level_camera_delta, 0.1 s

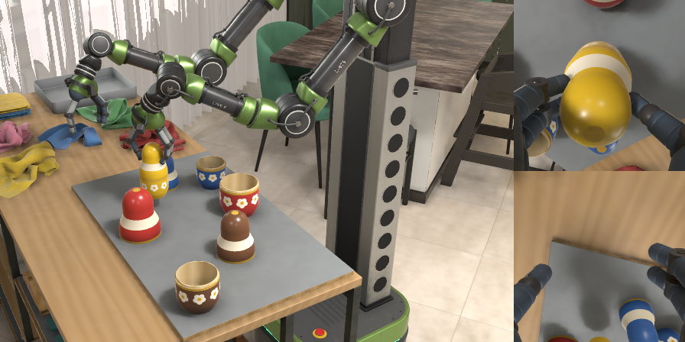R -506 803 1811, 0 100 0, 61 0 79, 89, tips 0 -54 146, 12 53 147, -12 53 147. L -286 808 1605, 0 100 0, -98 1 20, 48, tips 0 31 144, 12 -34 146, -12 -34 147. Base. Camera 977, 0 47 88, 100 0 0

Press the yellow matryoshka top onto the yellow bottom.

R499501500500500500501t500501500i500500500m500501500 L559475521500505498485t500472491i500526493m500527493 B500500500
